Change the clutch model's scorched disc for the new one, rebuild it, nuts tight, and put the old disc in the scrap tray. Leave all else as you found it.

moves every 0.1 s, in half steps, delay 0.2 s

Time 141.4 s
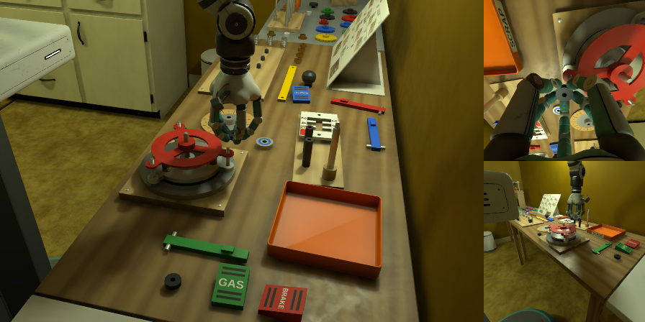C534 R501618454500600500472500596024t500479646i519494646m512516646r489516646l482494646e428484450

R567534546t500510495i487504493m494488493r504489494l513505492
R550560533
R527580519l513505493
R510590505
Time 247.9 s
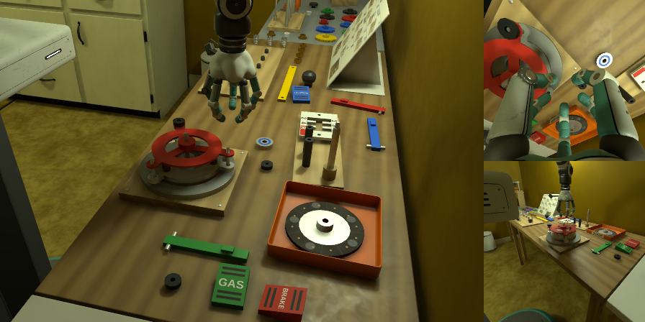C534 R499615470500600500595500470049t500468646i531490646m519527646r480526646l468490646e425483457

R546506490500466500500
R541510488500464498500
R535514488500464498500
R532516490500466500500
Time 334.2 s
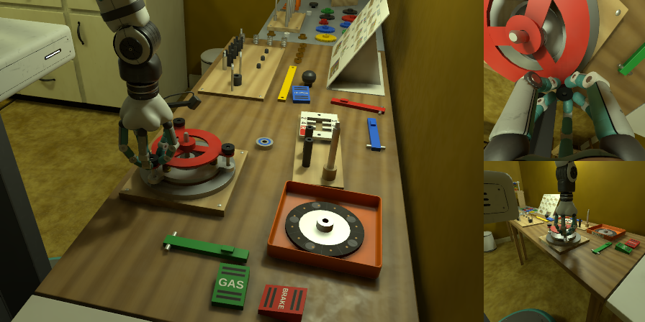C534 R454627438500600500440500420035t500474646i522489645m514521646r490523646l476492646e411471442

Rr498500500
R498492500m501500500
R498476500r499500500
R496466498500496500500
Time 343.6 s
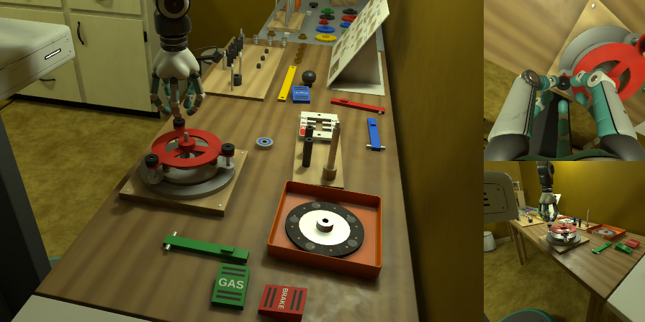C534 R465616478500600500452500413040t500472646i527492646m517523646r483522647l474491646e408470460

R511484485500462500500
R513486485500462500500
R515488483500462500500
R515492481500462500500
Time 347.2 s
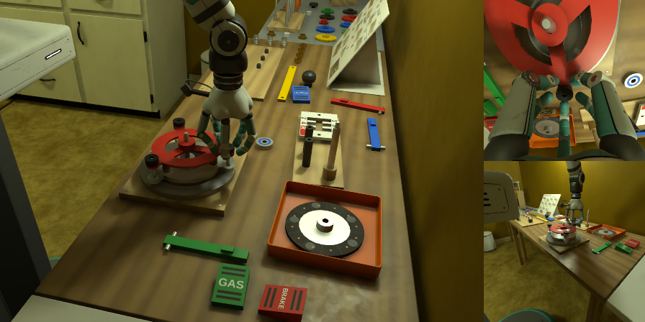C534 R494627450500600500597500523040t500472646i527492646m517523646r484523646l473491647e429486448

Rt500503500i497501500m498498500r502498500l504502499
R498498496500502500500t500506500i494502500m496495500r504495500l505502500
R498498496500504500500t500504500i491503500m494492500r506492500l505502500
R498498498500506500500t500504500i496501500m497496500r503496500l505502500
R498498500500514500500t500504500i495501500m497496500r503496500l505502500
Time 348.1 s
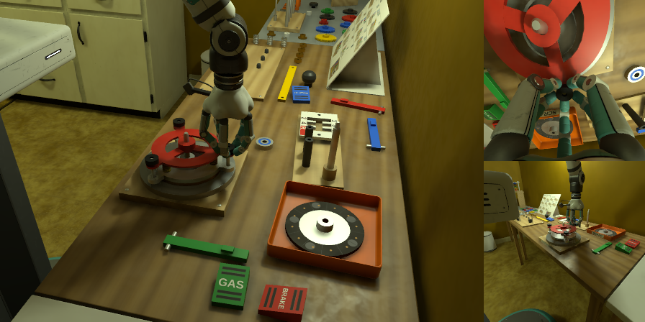C534 R494627450500600500600500505026t500480647i521492647m513517647r488517647l481494647e429485448

R496498498500602500500t500510494i483509490m486488490r508485491l517500491
R498496500500602500500t500512493i482511488m482488489r507483490l520498489
R498496500500602500500t500514492i480513486m480487487r508481488l522497488
R498496500500604500500i480513487l522496488
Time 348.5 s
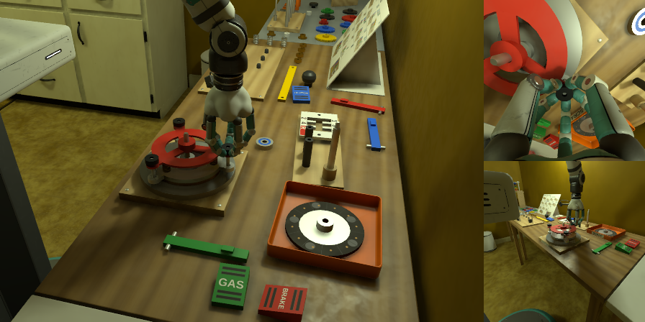C534 R494627450500600500571500429023t500480646i518491646m515513646r492516646l481498646e429486448

R498496500500604500500m480488488r507481489
R498496498500594498500i481513487m479488487l522496488
R498496498500582498500
R500496498500576500500i481514487m478489487l523495488
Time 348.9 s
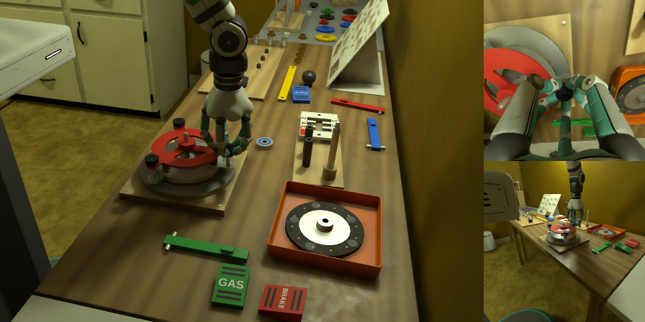C534 R494627450500600500504500400022t500480645i518491646m515513646r492516645l481497646e429485448

R500496498502576500500
R500496498502574498500i481515487m477490487r506480489l523494488
R498496498500574500500m476490487r505478488l520502488
R494496498500574500500t501512493i485515488m476492487r504476487
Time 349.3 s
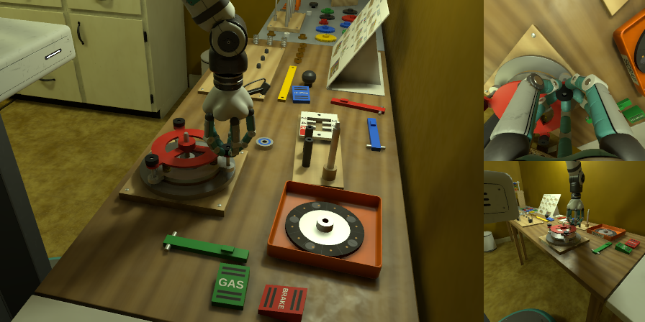C534 R494627450500600500456500410023t500480645i516492645m515512646r492518646l482491646e429485448

R494496500500574500500
R494496500500556500500i487517489r501474487l524500487
R496496500500528500500i487519489m481488488r499473487
Rr497472487
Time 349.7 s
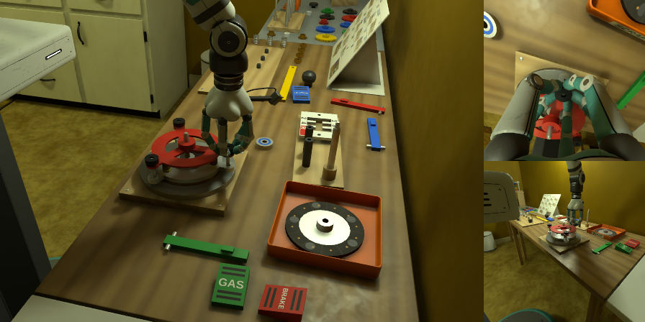C534 R494627450500600500415500447022t500481645i515490645m510515646r495519646l480494646e429485448

Rt501512494i488520489
Rt501511494i488519489m484487488r499474487l523501487
Rt500506497i493507495m492494495r501487494l512500494
Rt500500499i499500500m499500500r500500501l501500500
R496494500t500499500i501500500m500501500r499500500l499500500
Rr498500500l499499500
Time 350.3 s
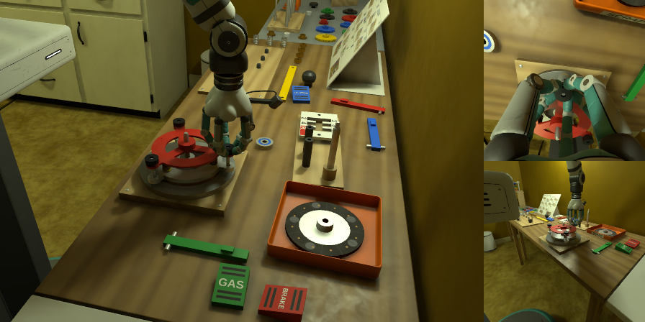C534 R494627450500600500414500450023t500481645i515489645m511515646r495519646l480494646e429485448

Rt500500499i501501499m499501499r498500499
Rt500499499i501501499m500501499r498500499l499499499
R496488498t500495500i506500500m502505500r495504500l496498500
R498472498t500489501i513500500m506510500r489508500l492497500
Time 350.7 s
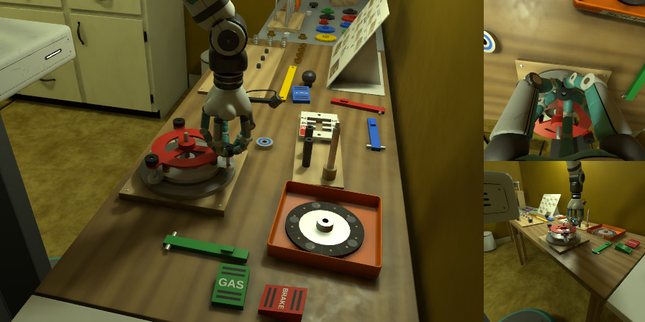C534 R494626450500600500413500450027t500479645i518488646m512517646r494521646l478493646e428485448

R502462508500498500500t500487502i516500501m508511501r488508501l490496501
R509458522t500487501i514499501m508510500r489508501l489496500
R522462543500496500500t500488501i512498501m507509500r491507501l489496500
R536474566500494500500t500493500
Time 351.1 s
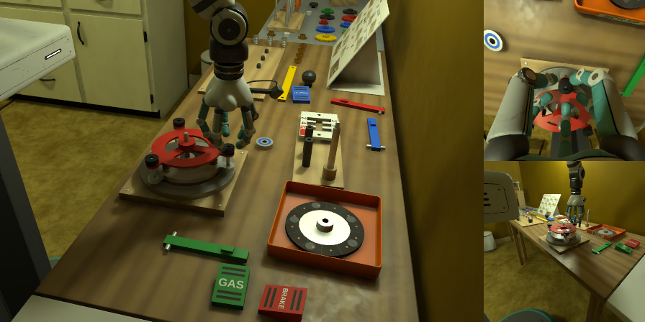C534 R495619452500600500414500450053t500465646i533489646m520528647r481529646l468490647e425482449

R544486582500494500500t500497500m503504500
R547492588500496500500
R547498588502496500500
R547506586502494498500
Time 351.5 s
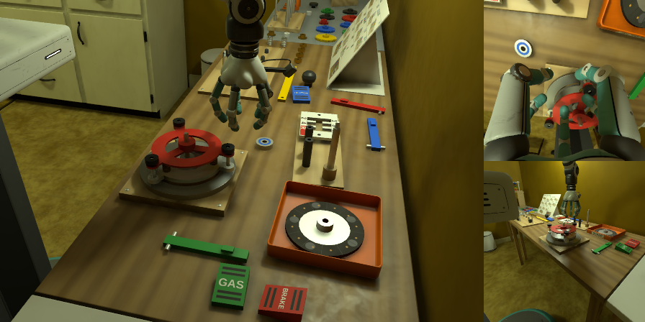C534 R505616469500600499416499446068t500458646i540487647m524534646r476534647l461487647e428486457

R544522582500494498500
R540542574500494500500
R529564553502494500500
R513578527
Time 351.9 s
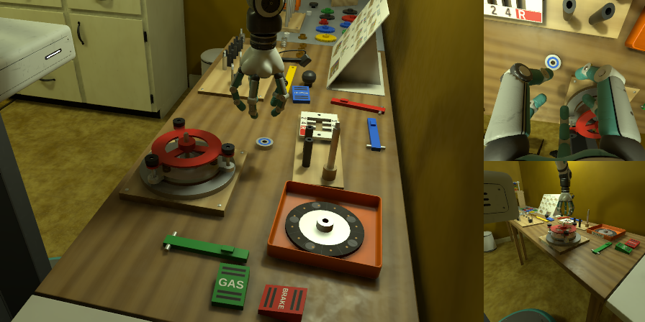C534 R515621488500600499418499443068t500458646i540487647m524534646r476534647l460487647e436498466

R505574510502498498500
R500556502
R496532498
hold
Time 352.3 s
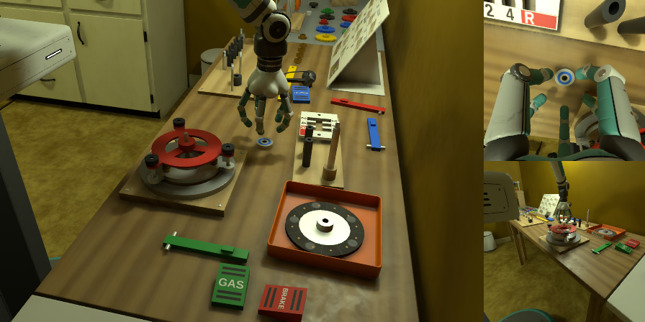C534 R517637492500600500419500441068t500458646i540487647m524534646r476534647l460487647e442509469

hold
hold
R498500498i499500500r501499500
R500510498t500504500i496501500m498497500r503496500l504501500
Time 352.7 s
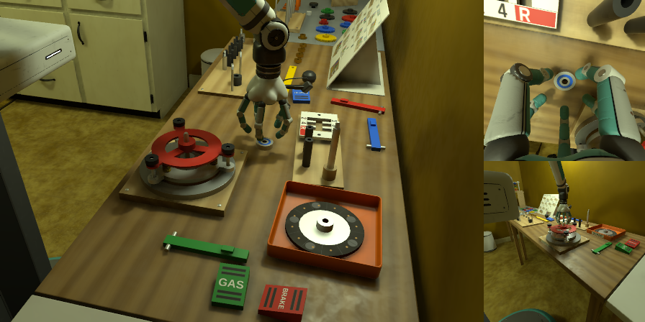C534 R517638492500600500419500441068t500458646i540487647m524534646r476534647l460487647e442510469

R500520498t500505500i495502500m497496500l505502500
R500530498t500505500i495502500r502497500
R498536498t500502500i497501499r502497499l503501499
R498532498t500507498i490503497m494492497r507491496l510503497
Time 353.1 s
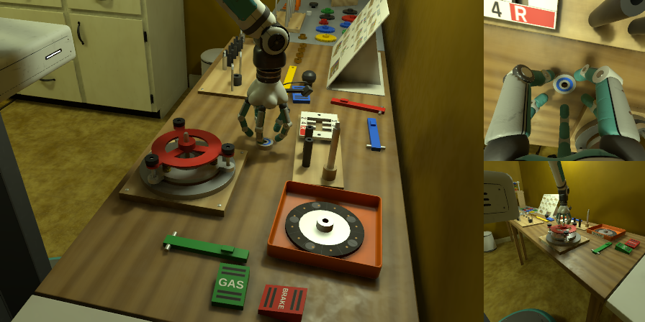C534 R518644492500600500419500441058t500463646i535489647m522530646r479530647l465489647e444513470

R498522498t500501500i499500500m500499500r501499500l501500500
Rm501501501r498502501
R498500498i504499501
hold
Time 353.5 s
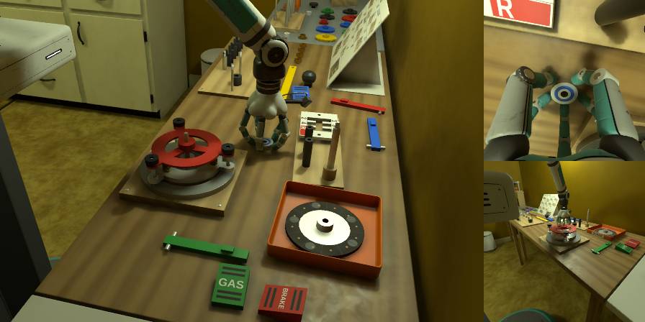C534 R518648491500600500419500441053t500465646i532489646m520528646r481527646l468489646e445517470

hold
Rt500503500i497501500m498497500r502497500l503501500
Rt500507500i493502500m496494500r504494500l506502500
Rt500509500i490503500m494492500r506492500l509503500
Rt500510500i489504500m493491500r507491500l510504500
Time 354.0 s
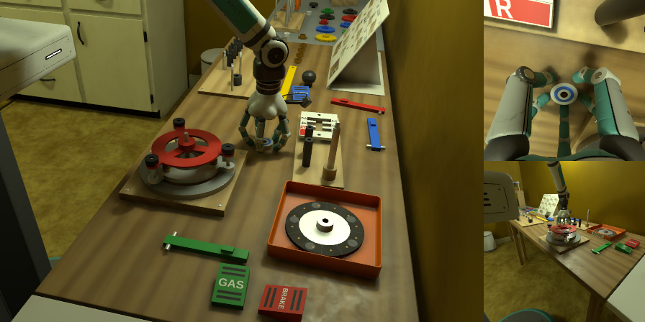C534 R518648491500600500419500441050t500468646i531490646m520527647r481526647l469490646e445517470

Rt500502499i497501498m498497498r502497498l503501498
Rt500505496i492502495m495494495r506492494l508503495
Rt500509494i487504492m492489492r509487491l513504492
Rr508488493
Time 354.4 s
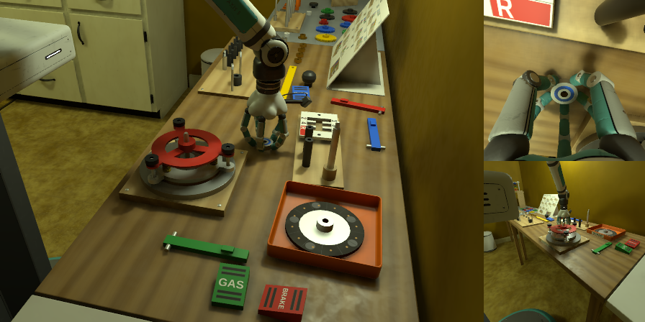C534 R518648491500600500419500441041t500471646i527491646m517523646r483524646l473491646e445517470

R498488500m493490495
R498470500l512505495
R496448498
R498426498
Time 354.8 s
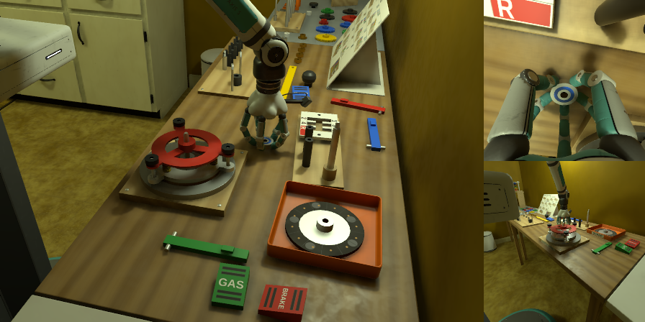C534 R518646492500600500419500441040t500472645i527491645m516522645r484523646l473491645e444515470

R496414498
R494410496
R479414485
R458424468
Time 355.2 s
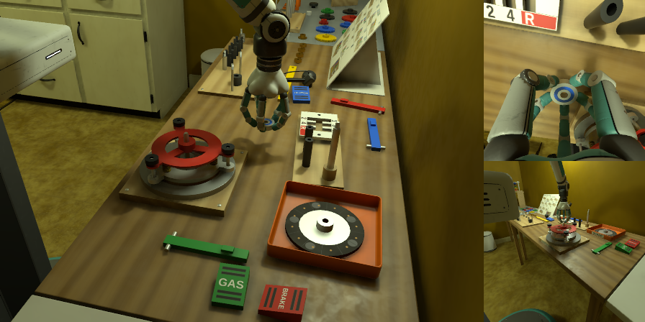C534 R517627491501600500419501441040t500472645i527491645m516522645r484523646l473491646e439503468

R439442453
R427462444
R419480438
R416492436
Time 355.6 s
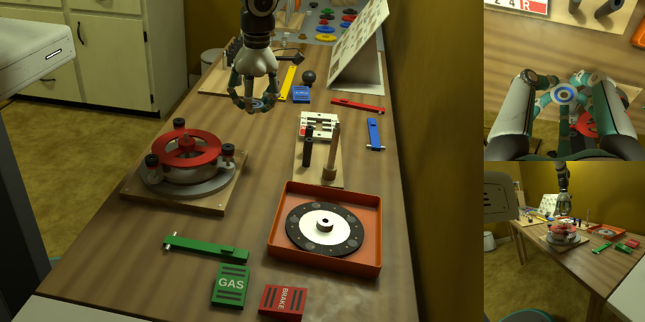C534 R505616482501600500419501441040t500472645i527491645m516522645r484523646l473491646e429488463

R416498436
R416498436
R416498436
R418498436i487503494m493491495r507488494
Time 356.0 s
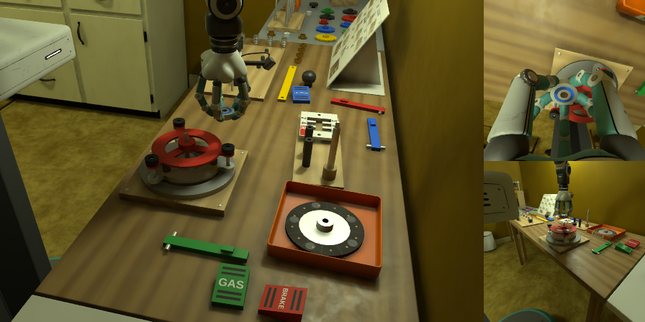C534 R487616468501600501419501441040t500472645i527491645m516522645r484523646l473491646e419477456

R429498446
R448498461
R469498478
R485498491
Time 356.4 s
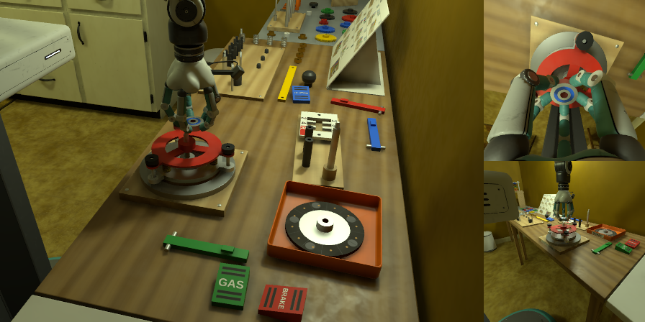C534 R471616456501600501419501441040t500472645i526491645m516522645r483523646l473491646e411471451

hold
hold
R498504498
R498510498
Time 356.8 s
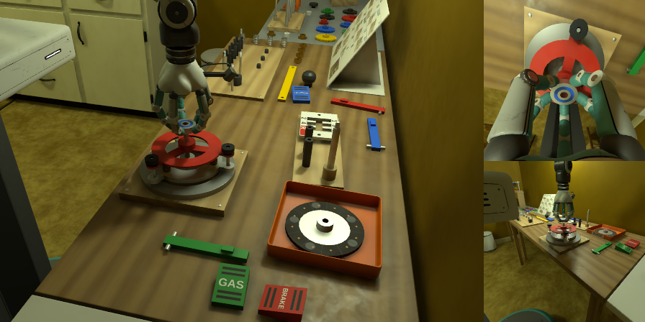C534 R471616456500600500419500441040t500472645i526491645m516522645r483523646l473491646e410471450

R498514498
R498514498
R498516498
R498518498i487502494r506488494
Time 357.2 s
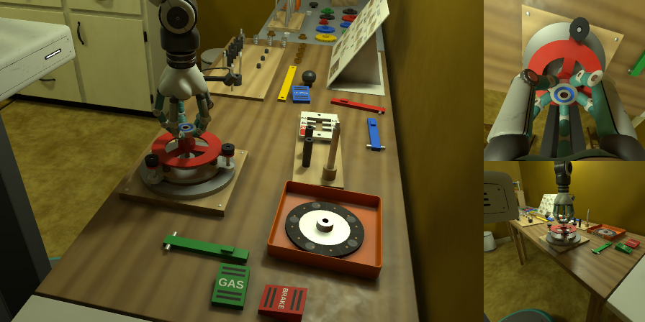C534 R471620455500600500419500441040t500472645i526491645m516522645r483523646l473491646e413472451

R498518498
R498514498
R498508500
hold
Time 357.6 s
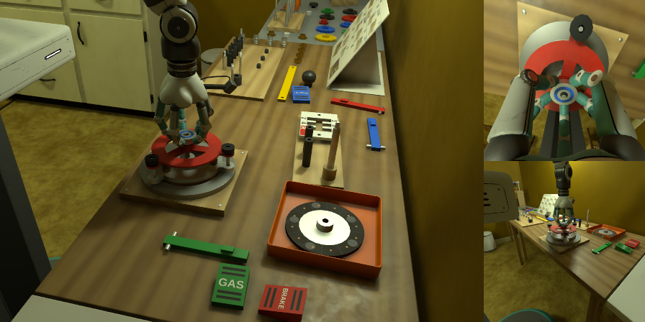C534 R471624455500600500419500441040t500472645i526491645m516522645r483523646l473491646e416475451

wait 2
R498498498t500504498i494501497m497495498r503494497l507502497
Rt500499500i499500500m500499500r500499500l501500500
Ri501500500m500501500r500501500l499500500
Rm500501500r500501500
R498498498t500499500m500501500r499501500l499500500
R498494498i501499500m501501500l499500500
R496482498t500495500i505498500m503504500r497504500l495499500
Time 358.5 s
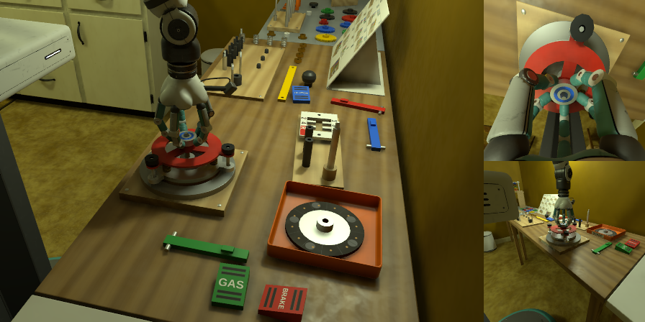C534 R471624455500600500419500441044t500470646i528491646m517524646r482525646l471490646e416475451

R496466498t500491500i509497500m506508500r495507500l491497500
R496444498t500488501i512497501m508510501r493510501l489497501
R496422498t500488501i512496501m508511501r493510501l488496501
R488410499t500488500i512496500m508510500r493510500l488496500
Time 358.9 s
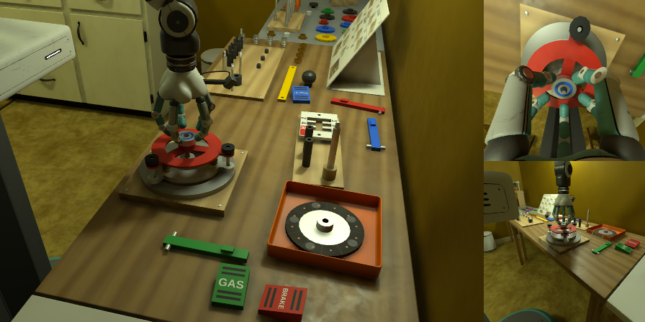C534 R470616455500600500419500441061t500461646i536488646m522531646r477531646l463488646e410471450

R476406497t500488500i512496500m507510500r493510500l488496500
R462408496t500489500i512497500m507510500r493510500l489497500
R450412495i508498500l492498500
R442416495
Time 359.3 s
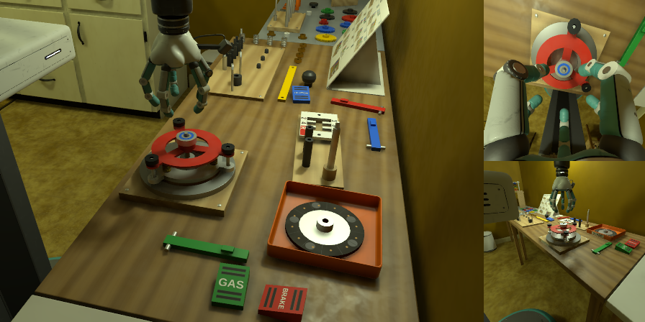C534 R464594455501600500419501441094t500444647i552483647m532544647r468544647l448483647e392463449

R440424495
R452440495
R466460496
R484480497
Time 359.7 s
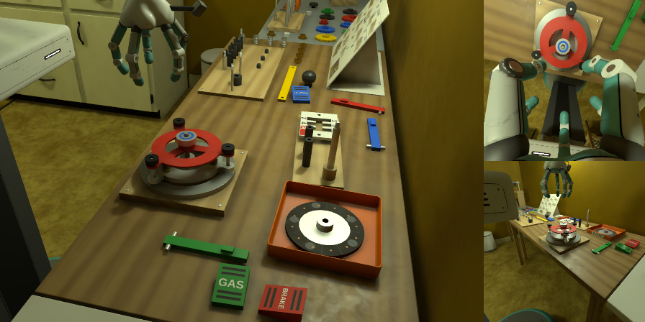C534 R454580454501600500419501441099t500442647i555482646m534547647r466546647l445482647e370458447

R496494498
hold
hold
hold
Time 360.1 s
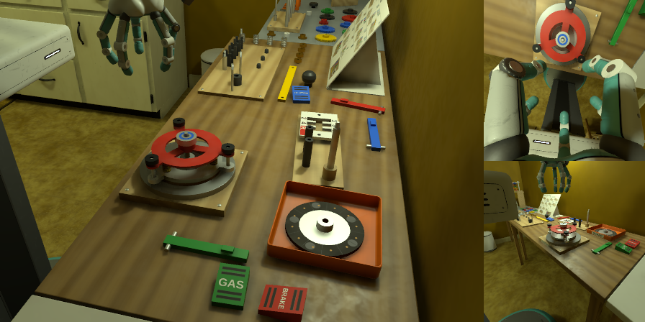C534 R452578454500600500419500441099t500442647i555482646m534547647r466546647l445482647e367458447

hold
hold
hold
hold
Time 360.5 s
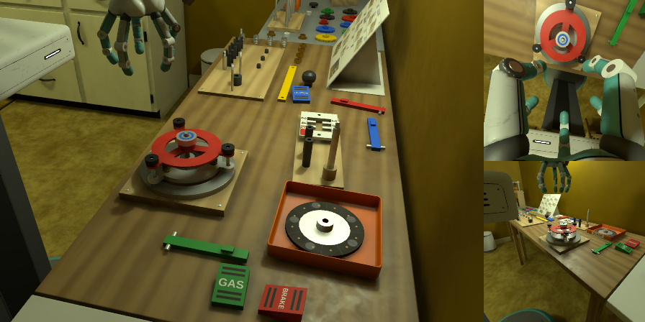C534 R452578454500600500419500441099t500442647i555482646m534547647r466546647l445482647e367458447

hold
hold
hold
hold
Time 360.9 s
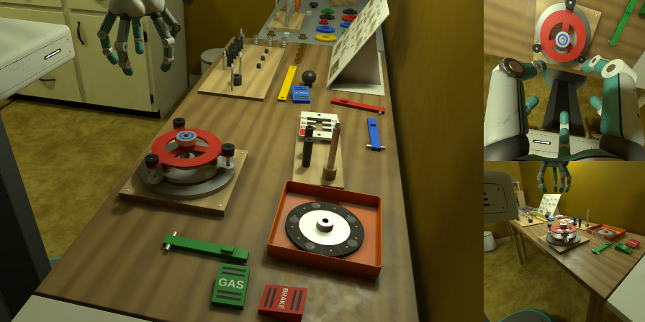C534 R452578454500600500419500441099t500442647i555482646m534547647r466546647l445482647e367458447

done
